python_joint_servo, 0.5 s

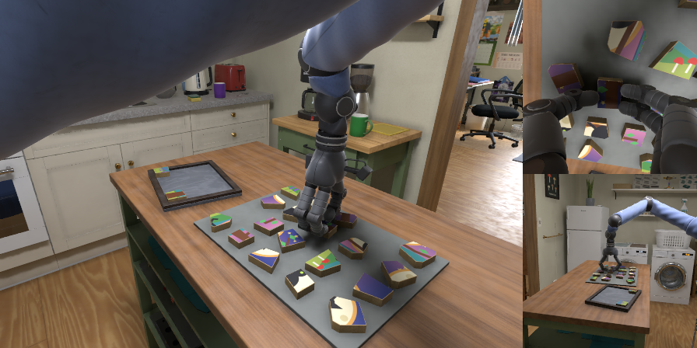R joints 120 35 -124 107 -68 19 -34, 745 -218 30, -2 0 -100, -98 -20 2, 31, tips 0 -28 159, 15 25 160, -15 25 160. Torso joints 580. Base. Camera 259 -584 403, 60 70 -39, 76 -65 0
arm.servo_j([2.101, 0.619, -2.173, 1.876, -1.193, 0.337, -0.586])
arm.gripper.move(0.031)
arm.move_thumb(0.000, -0.028, 0.159)
arm.move_index(0.015, 0.025, 0.160)
arm.move_middle(-0.015, 0.025, 0.160)
torso.move(0.580)
base.move(0.000, 0.000, 0.000)

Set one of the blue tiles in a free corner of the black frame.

arm.servo_j([2.106, 0.584, -2.105, 1.885, -1.237, 0.364, -0.319])
arm.gripper.move(0.016)
arm.move_thumb(0.000, -0.024, 0.157)
arm.move_index(0.015, 0.022, 0.159)
arm.move_middle(-0.015, 0.022, 0.159)
